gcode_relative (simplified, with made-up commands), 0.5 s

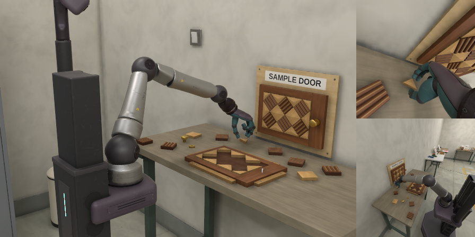R 700 23 838, 7 -3 -100, 93 -37 7, 30, tips 15 25 124, 24 70 125, 6 70 125, -10 40 65, -21 39 59. Base. Camera -620 -1150 1377, 61 75 -26, 78 -63 0

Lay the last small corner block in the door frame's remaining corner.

G91 G1 X9.7 Y-3.2 Z1.7 A0.5 B0.9 C5.4 S32.6
M100 (index) 1.0 0.7 -0.2
M100 (little) -0.3 -0.1 1.1
